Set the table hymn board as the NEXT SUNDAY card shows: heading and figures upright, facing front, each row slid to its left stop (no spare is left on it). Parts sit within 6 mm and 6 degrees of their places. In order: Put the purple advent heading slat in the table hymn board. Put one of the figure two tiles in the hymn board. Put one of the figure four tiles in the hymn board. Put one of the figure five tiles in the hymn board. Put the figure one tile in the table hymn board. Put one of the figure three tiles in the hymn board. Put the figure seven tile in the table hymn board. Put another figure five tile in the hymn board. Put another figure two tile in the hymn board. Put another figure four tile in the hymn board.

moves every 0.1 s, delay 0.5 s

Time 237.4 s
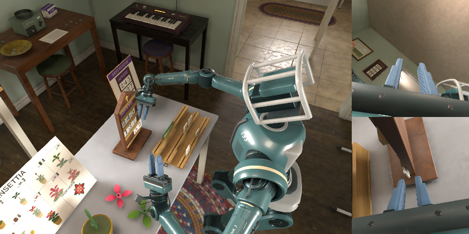C546 R452761492479582447408501539019e539710517 L481697389493421561570453446030e528719298

R496501491493500503500
R495501489491500504500
R494501487490500504500
R494501487491500504500
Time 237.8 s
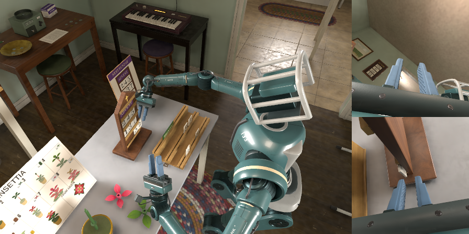C546 R451763491478581445408501538019e538712516 L481697389493421561570453446030e528719298

R494501488492500504500
R495501490494500503500
R497500492
R498500496499501500500
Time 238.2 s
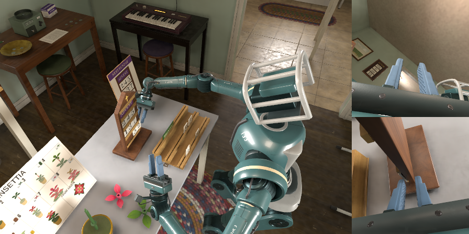C546 R448763486474572435408501538019e537715514 L481697389493421561570453446030e528719298

hold
R500500500500500500500
hold
R501500501
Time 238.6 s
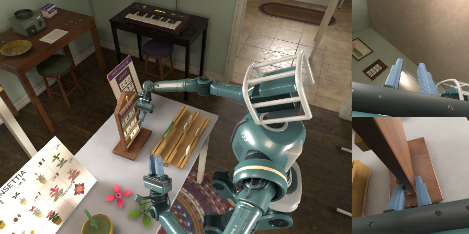C546 R446763481472565429407501538019e536718512 L481697389493421561570453446030e528719298

R503500506503500499500
R505499513507500497500
R508497521511500495500
R513496524514500494500
R521493514512500495500e515482525
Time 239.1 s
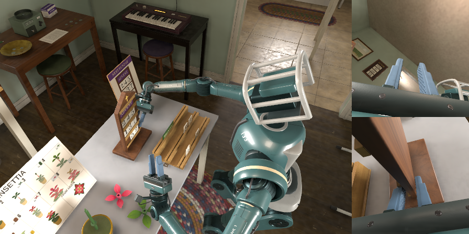C546 R446763481471565429408501538019e537718512 L481697389493421561570453446030e528719298

R528490502508500497500e525482533
R534489493505500498500e528483533
R538489484503500499500e530488530
R541489475e530490526
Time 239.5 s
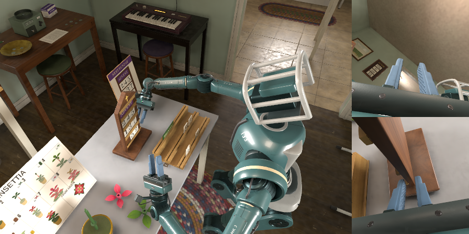C546 R450763489476577441408501539019e538713516 L481697389493421561570453446030e528719298

R543488471500500500500e528489522
R542489470
R541489470499501499500
R541489470
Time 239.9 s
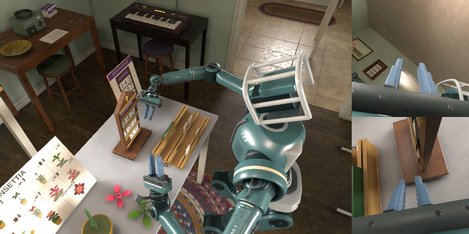C546 R465758487478583448408500539019e551706530 L481697389493421561570453446030e528719298

R542492471
R542496471500501500500
R542499470e513493506
R542504470499501500500e510493504
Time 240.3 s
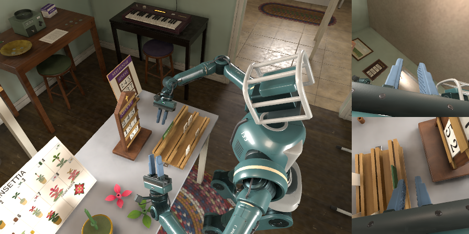C546 R484753474477583449409500541019e562702539 L481697389493421561570453446030e528719298

R540511473499501499500e506500503
R533517477499501499500e501505501
R520522486
R508521494
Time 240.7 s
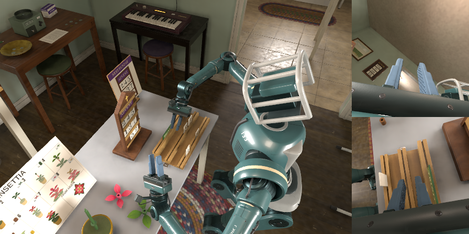C546 R503751461476583449409499542019e569699542 L481697390493421561570453446030e528719298

R502511499
hold
hold
R500506501
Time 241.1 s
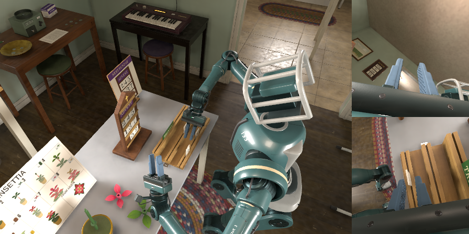C546 R517758452475582448410500544019e571701543 L481698389493421561570453446030e528719298

R500513501
R500516501
R500516501
R500512501
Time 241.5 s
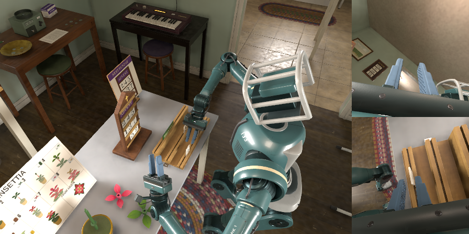C546 R517761451476582448410501543019e570702543 L481697389493421561570453446030e528719298

R500508501
hold
R500501500
R500500500501500500480
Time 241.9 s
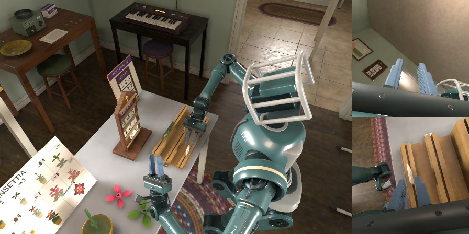C546 R517766452476582448410501543019e570704543 L481697389493421561570453446030e528719298

hold
hold
hold
R500498500
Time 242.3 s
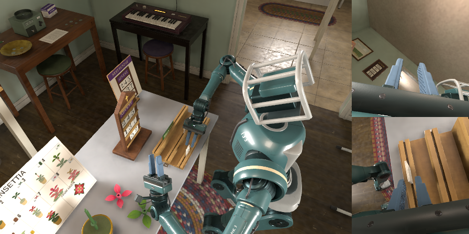C546 R517769452476582448410501543019e570706542 L481697389493421561570453446030e528719298

R500488499
R500476500
R500461500e505481502
R498451501499500500500e507477503
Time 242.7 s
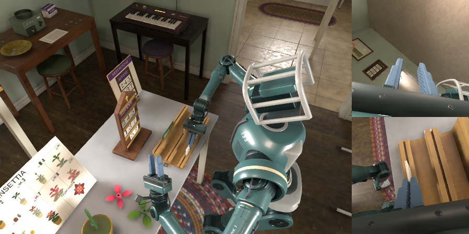C546 R517769452476582449410500543003e570706542 L481697389493421561570453446030e528719298

R487454508e506481502
R474466517499499500500
R464479525
R458489530499499501500
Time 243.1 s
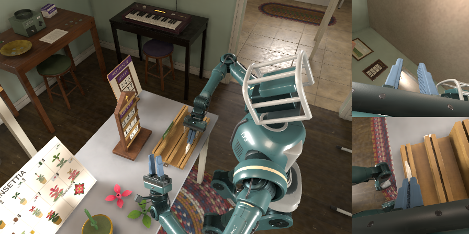C546 R517759452475582449410500543002e571701543 L481697390493421561570453446030e528719298

R456498531499498501500
R456503531
R456507532500499501500
R457512532500499501500e480507490
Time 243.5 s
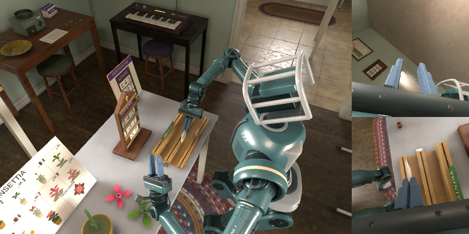C546 R507743459476582448410501543002e572696543 L481697389493421561570453446030e528719298

R458516531500499501500e479506488
R458518531
R459519531501500500500
R461519530502500499500
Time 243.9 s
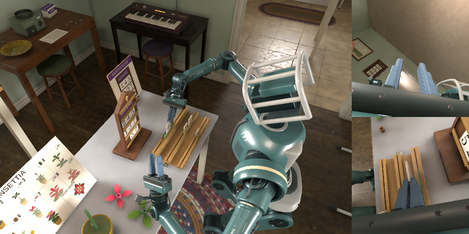C546 R489743471477581446409501541002e567698541 L481697389493421561570453446030e528719298

R469517524
R478513517502500500500
R489507509502500500500
R497503502
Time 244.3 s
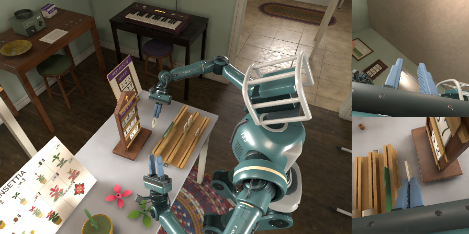C546 R468751486478581445408501539002e554704533 L481697389493421561570453446030e528719298

hold
hold
R497500501
R493500502
